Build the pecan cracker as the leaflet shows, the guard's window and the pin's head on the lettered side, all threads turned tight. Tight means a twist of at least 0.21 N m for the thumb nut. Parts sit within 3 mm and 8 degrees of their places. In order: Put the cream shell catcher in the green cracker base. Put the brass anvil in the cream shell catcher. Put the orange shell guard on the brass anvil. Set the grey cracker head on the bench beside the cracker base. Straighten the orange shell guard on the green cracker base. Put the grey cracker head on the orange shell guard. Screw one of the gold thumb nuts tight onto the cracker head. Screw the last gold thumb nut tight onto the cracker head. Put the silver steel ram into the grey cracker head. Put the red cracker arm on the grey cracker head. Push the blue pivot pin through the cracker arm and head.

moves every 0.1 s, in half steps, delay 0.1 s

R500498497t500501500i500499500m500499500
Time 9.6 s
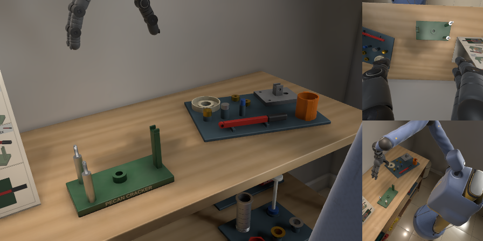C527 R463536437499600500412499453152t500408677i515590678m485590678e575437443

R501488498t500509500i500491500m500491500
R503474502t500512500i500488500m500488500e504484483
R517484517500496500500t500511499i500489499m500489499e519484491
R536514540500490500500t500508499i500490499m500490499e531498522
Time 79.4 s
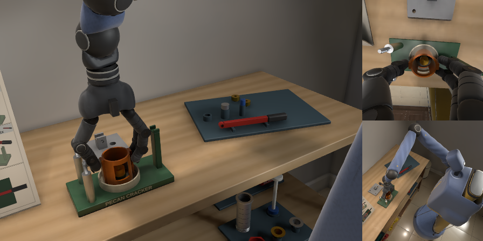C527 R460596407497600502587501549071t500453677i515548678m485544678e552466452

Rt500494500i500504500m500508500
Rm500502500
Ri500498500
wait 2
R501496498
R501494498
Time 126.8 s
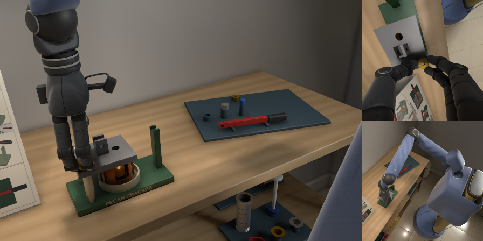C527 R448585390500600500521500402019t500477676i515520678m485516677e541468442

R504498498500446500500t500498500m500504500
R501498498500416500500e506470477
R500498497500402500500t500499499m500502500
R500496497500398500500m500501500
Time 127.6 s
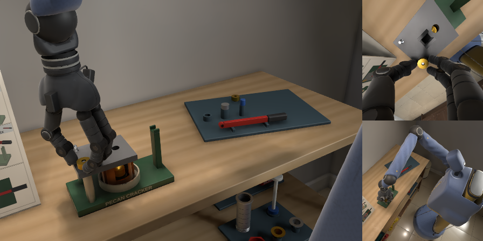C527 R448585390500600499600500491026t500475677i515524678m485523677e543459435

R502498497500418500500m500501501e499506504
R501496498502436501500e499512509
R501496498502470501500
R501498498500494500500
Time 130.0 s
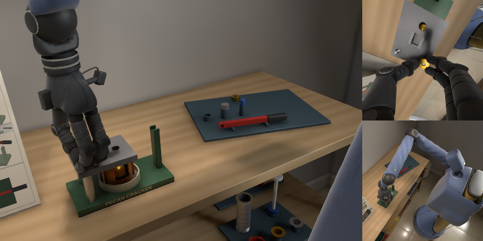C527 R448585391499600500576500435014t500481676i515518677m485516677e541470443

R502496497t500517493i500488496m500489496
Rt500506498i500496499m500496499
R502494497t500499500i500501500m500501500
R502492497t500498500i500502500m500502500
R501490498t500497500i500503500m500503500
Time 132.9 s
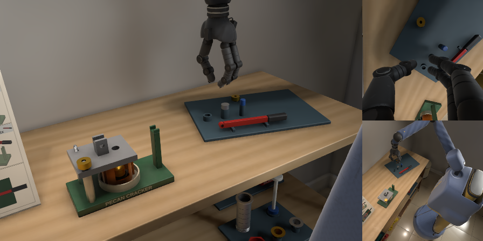C527 R527587497499600499571500429027t500475676i515524678m485524678e632467488

R563538584
R553536571
R533532543
R513528516
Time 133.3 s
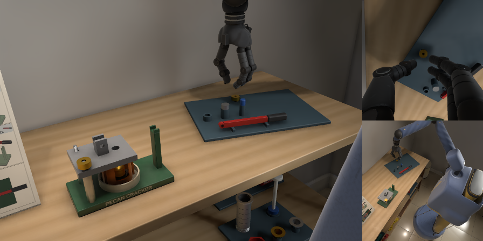C527 R539596513500600499570500428027t500475676i515524678m485524678e642475493

R502516504
hold
hold
hold
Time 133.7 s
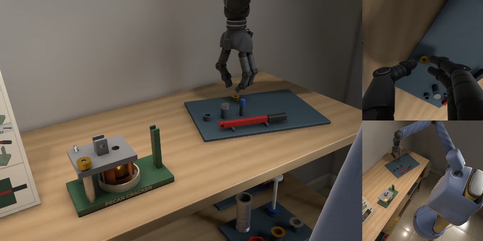C527 R540598514500600500570500428027t500475676i515524678m485524678e642476493

hold
hold
R496498495
hold
hold
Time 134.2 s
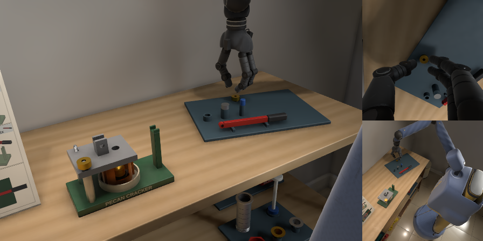C527 R539598513500600500570500428027t500475676i515524678m485524678e641477493

R498496499
hold
hold
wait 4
R500508497500490500500t500497500i500503500m500503500
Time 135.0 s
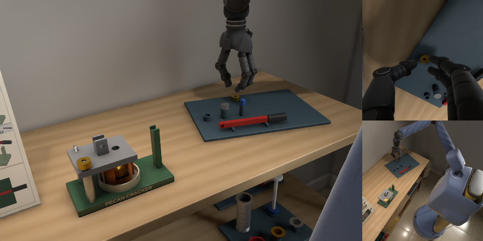C527 R539598514500600500570500428027t500475676i515524678m485524678e641476493

R501520496500480500500
R501528496500482500500
R498530496500490500500
R498526496
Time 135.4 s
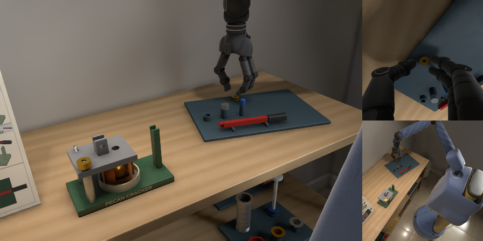C527 R539603513500600500577500437032t500472676i515526678m485527678e640479495

R500520497e494510505
R500510497e498506503
hold
hold
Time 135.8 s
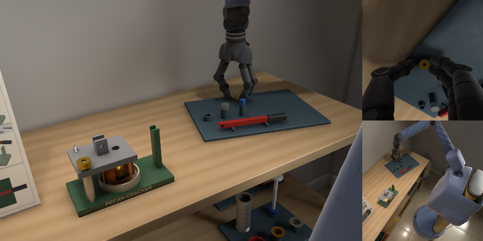C527 R539607513500600500578500437032t500472676i515527678m485527678e639480495

hold
Rt500508500i500492500m500492500
Rt500502500i500498500m500499500
Rt500510497i500492498m500492498
Rt500504500i500495500m500496500
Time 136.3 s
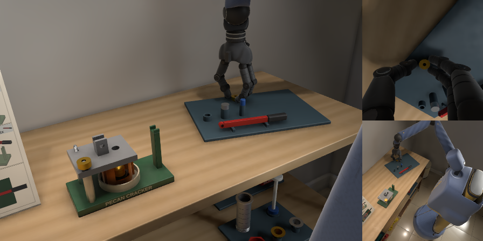C527 R539607513500600500578500437023t500477676i515523678m485523677e639480495

hold
Rt500501500i500499500m500500501
Rt500510495i500492496m500493497
Rt500520491i500485494m500486494
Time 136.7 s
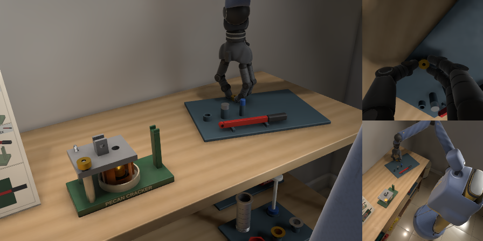C527 R539607513500600500578500437019t500479676i515521678m485521678e639480495

R500492497t500522490i500482493m500483493
R500476497t500522490i500481493m500483493
R491458489
R477444474
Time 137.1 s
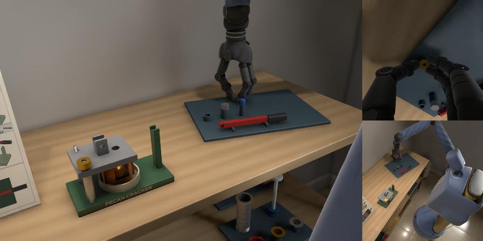C527 R539604513500600500578500437015t500482675i515520677m485519677e640478494

R454438451500502500500
R431442424501504498500e444468482
R417446410501504498500e429466479
R413446405e426470477
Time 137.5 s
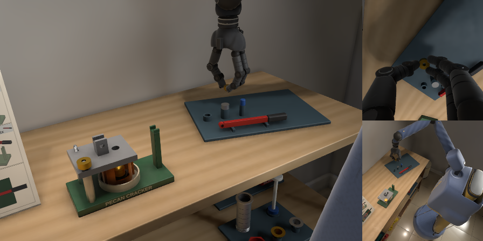C527 R525590498500600501576500435015t500482675i515519677m485518677e629470490

R413446405499504502500e426476477
R413448405e422478475
R413450405500504500500e417478471
R411454403498504499500e415482467
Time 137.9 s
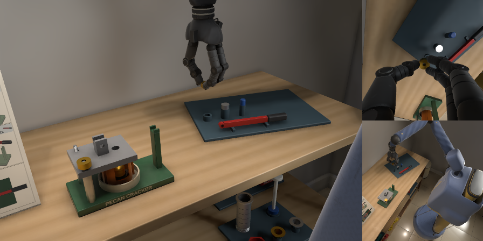C527 R506579478500600501574501433015t500482675i515519677m485518677e611464484

R410460402497504500500e412486465
R409466400499504502500e412488462
R408470398e408492460
R409476399500504500500e406498456
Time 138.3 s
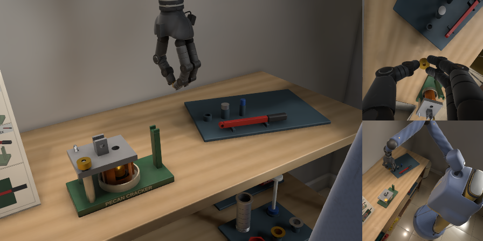C527 R485572456500600500573500431015t500482675i515519677m485518677e591460474

R408482398e405500450
R406488397499504502500e406482429
R408492398499504502500e409478421
R409494397500504503500e407498427
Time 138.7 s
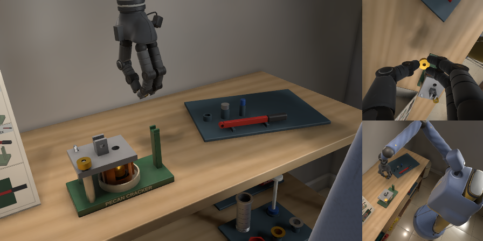C527 R467570437500600500571500429015t500482675i515519677m485518677e570456459

R406498397500504503500e408514433
R407500400499504502500e407520430
R418510408499504502500e416524436
R434530424
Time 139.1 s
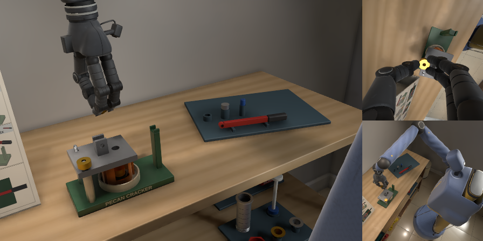C527 R445571413500600500568499427015t500482675i515520677m485518677e549459443

R457540450500502503500
R481542479
R498530496
R504512501
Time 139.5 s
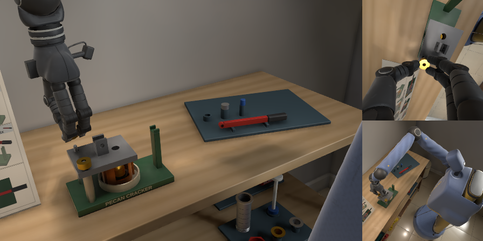C527 R438579406500600500567500426015t500482675i515520677m485518677e541465439

hold
hold
hold
R501498498
